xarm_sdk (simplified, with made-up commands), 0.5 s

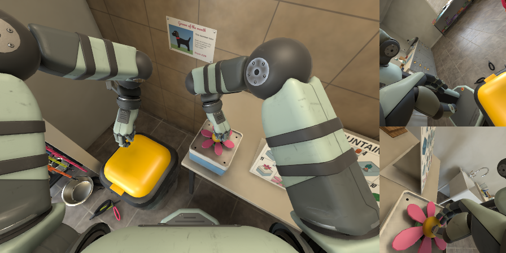R 429 -110 171, 1 1 -100, -87 -50 -1, 13, tips 13 26 104, 20 53 105, 5 50 103, -8 34 55. L 387 201 230, 1 0 -100, 96 -28 1, 34, tips 12 -16 105, 20 -63 105, 6 -63 105, -9 -34 55. Base. Head 0 57. Camera 122 2 702, 54 0 -84, 0 -100 0
right.set_servo_cartesian([429.5, -109.8, 171.4, -179.4, 0.3, -59.9])
right.set_gripper_position(142)
right.move_thumb(12.7, 25.6, 103.8)
right.move_index(19.7, 53.4, 105.1)
right.move_middle(5.1, 49.9, 102.7)
right.move_ring(-8.3, 33.8, 55.5)
left.set_servo_cartesian([386.7, 200.5, 230.4, 179.6, -0.1, 74.0])
left.set_gripper_position(359)
left.move_thumb(12.5, -15.9, 104.6)
left.move_index(20.0, -62.6, 105.4)
left.move_middle(5.6, -62.5, 104.9)
left.move_ring(-8.7, -33.7, 55.2)
base.move(0.0, 0.0, 0.0)
head.move(0.0, 57.2)

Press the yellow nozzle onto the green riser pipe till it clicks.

right.set_servo_cartesian([430.0, -110.1, 157.2, -179.6, 0.5, -59.8])
right.set_gripper_position(0)
right.move_thumb(13.3, 31.1, 103.0)
right.move_index(19.7, 50.5, 104.1)
right.move_middle(5.1, 51.6, 104.5)
right.move_ring(-8.3, 33.8, 54.0)
left.set_servo_cartesian([387.6, 200.1, 230.3, 179.6, -0.1, 74.0])
left.move_thumb(12.4, -16.0, 104.6)
left.move_index(20.0, -62.7, 105.4)
left.move_middle(5.6, -61.9, 104.9)
left.move_ring(-8.7, -33.7, 55.3)
base.move(0.1, 0.0, 0.0)
head.move(-0.2, 57.1)
